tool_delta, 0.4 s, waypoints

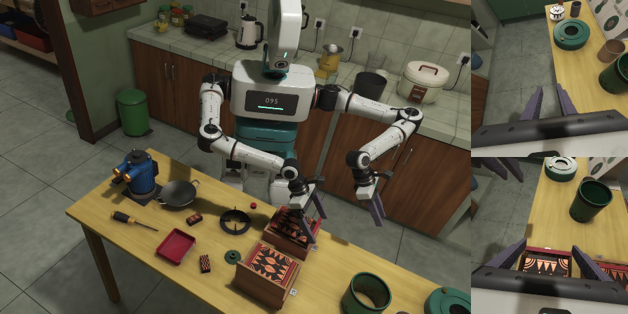R 365 937 735, 50 82 -28, -50 1 -86, 119. L 591 899 757, 50 82 -29, -51 0 -86, 36. Base. Camera 1056, 4 65 76, 100 -7 0

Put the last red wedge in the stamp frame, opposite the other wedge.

R482501508499500500490 L500500500 B500500500
